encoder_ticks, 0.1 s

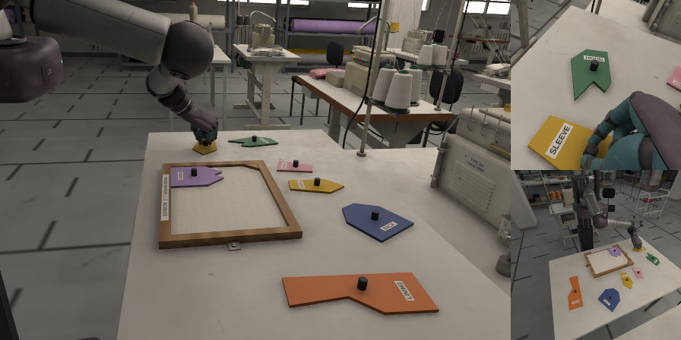R joints 9 107 66 97 25 -71 -50, 485 333 22, 6 32 -94, 98 -20 0, 2, tips 16 35 124, 16 60 125, 6 44 69, -10 40 62, -21 40 56. Torso joints 887. Base. Camera 310 -785 427, 27 87 -40, 96 -27 4
2148,3270,2796,3152,2329,1243,1477,2,16,35,124,16,60,125,6,44,69,-10,40,62,-21,40,56,887,0,0,2048

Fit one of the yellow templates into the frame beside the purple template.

2148,3270,2796,3152,2329,1243,1477,0,16,46,121,17,49,122,6,44,68,-10,40,61,-19,38,55,887,0,0,2048
